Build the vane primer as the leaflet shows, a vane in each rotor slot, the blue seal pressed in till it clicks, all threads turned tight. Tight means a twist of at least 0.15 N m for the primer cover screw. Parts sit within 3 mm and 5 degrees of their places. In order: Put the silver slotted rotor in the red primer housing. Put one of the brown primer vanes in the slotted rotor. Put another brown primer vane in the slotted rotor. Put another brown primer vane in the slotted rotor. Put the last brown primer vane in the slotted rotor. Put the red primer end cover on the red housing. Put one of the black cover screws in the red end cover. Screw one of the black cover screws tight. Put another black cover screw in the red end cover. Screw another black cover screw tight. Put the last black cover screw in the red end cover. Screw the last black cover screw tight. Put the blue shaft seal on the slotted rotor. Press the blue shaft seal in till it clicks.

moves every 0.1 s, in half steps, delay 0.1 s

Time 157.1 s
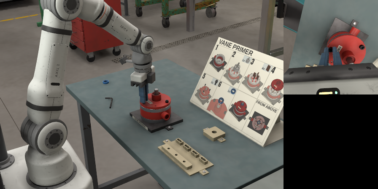C526 R496669577500600500565500576010e440558523

R499500502500614500500
R499500502501614498500
R499500502501614498500
R499500502500612500500
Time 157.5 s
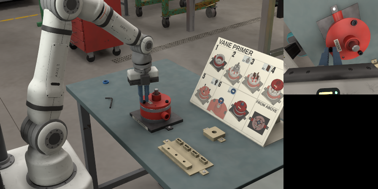C526 R496669577501600500600499503010e440558523

R500500503500612500500
R500500503501614498500
R500500503501614498500
R502500501501614498500
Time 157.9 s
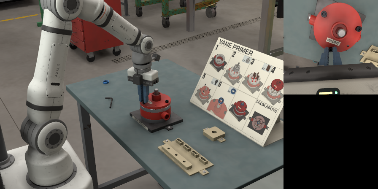C526 R496669577500600500569500428010e440558523

R502500501501614498500
R502500501501614498500
R502500501501612498500
R502500501500612500500
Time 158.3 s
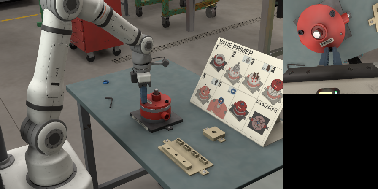C526 R496669577500600500493500400010e440558523

R502500501500614500500
R502500501501614498500
R500500500500614497500
R500500500498614499500
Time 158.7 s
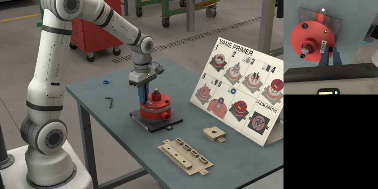C526 R496670577500600500422500438010e440558523

R500500500500614500500
R500500500500614500500
R500500500500614500500
R500500500501606498500
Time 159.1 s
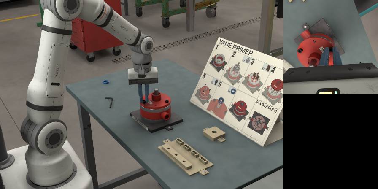C526 R496670577500600500401500516010e440558523

R500500500498566499500
R500500500500524500500
R500500500500504500500
hold
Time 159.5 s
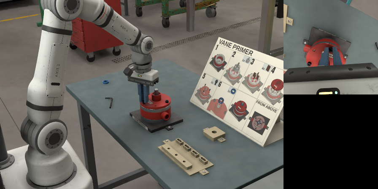C526 R496670577500600500416500553010e440558523

hold
R500500500500500500510
R500500500500500500509
hold
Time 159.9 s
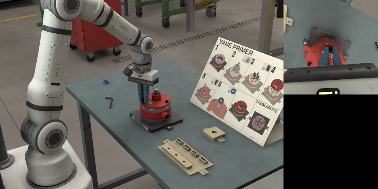C526 R496670577500600500416500554019e440558523

hold
R500500500500492500500
R500500500500454500500
R500498500500412500500
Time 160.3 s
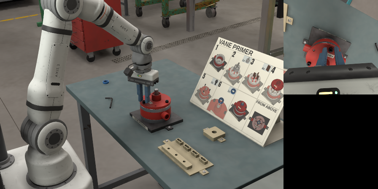C526 R496670577500600500409500542019e440558523

R498498499500392500500
R500500500500388500500
R500500500500386500500
R500500500500386500500
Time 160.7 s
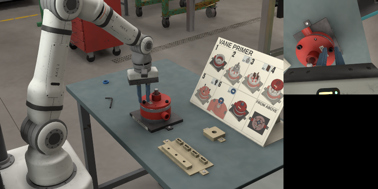C526 R496670577501600500407500463019e440558523

R500500500499386502500
R500500500499386502500
R500500500500386500500
R498498499502388501500
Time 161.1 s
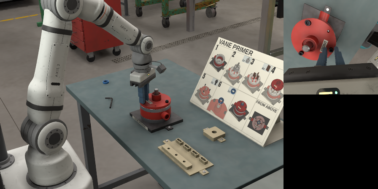C526 R496670577501600500465500406019e440558523

R500498500499388502500
R502500501499386502500
R500502500500386500500
R498500499502388501500
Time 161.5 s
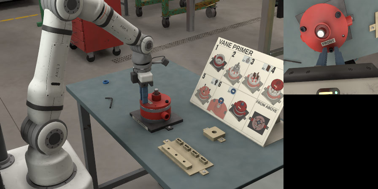C526 R496670577500600500546500411019e440558523

R498498499500388500500
R500500500500386500500
R500500500500386500500
R500500500500386500500
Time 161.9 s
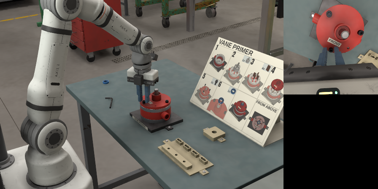C526 R496670577500600500597500474019e440558523

R500500500500386500500
R500500500500386500500
R500500500500388500500
R500498500500388500500
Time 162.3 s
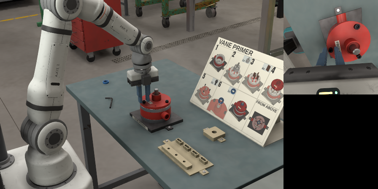C526 R496670577500600500584500554019e440558523

R500498500500386500500
R500500500500386500500
R500500500500388500500
R500500500500388500500
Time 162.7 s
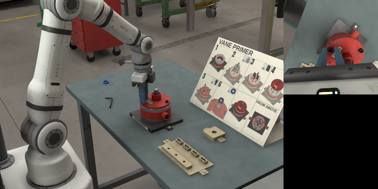C526 R496670577500600500517500598019e440558523

R500500500500386500500
R500500500500394500500
R500500500500432500500
hold
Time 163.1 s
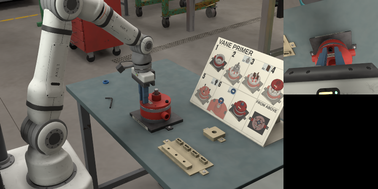C526 R496670577500600500450500586019e440558523

R500500500500496500500
R500500500500500500481
hold
hold
hold
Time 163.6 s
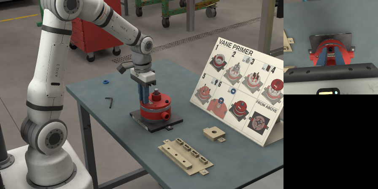C526 R496670577500600500448500585013e440558523

hold
hold
R500498500500508500500
R500498500500546500500
